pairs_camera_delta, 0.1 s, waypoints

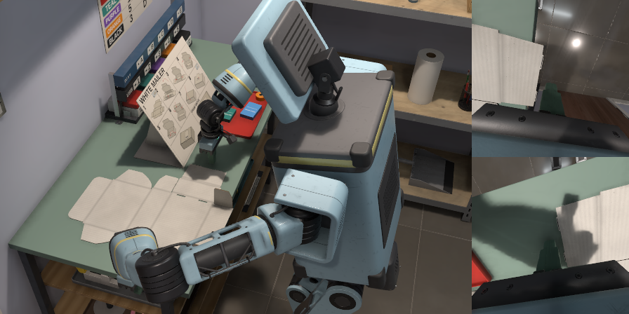R -83 9 2078, 0 73 68, -33 64 -69, 0. L -278 376 1677, -1 74 68, -34 63 -70, 0. Base. Camera 1447, 1 -73 -68

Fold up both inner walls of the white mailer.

R: position x=-5 y=+12 z=+8 rotation rx=-0.3 ry=+0.0 rz=+0.1 grip=+1 | L: position x=+5 y=+8 z=+15 rotation rx=+0.1 ry=+0.0 rz=-0.1 grip=+1 | base forward=+0 left=+0 turn_left=+0.0
